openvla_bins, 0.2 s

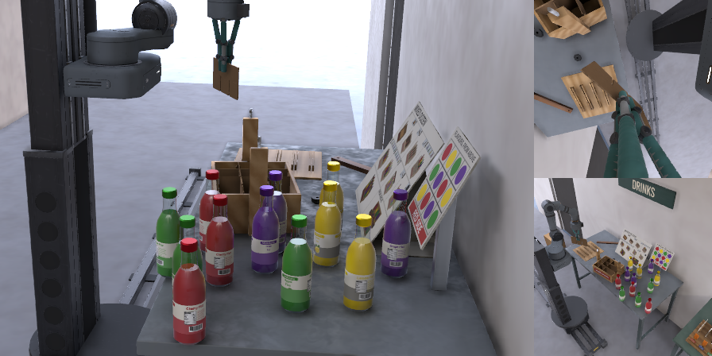R -120 -312 2074, -3 95 31, -90 10 -42, 7. Base. Camera 660, 3 -95 -31

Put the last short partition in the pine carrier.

128 128 128 128 128 128 1 129 84 127
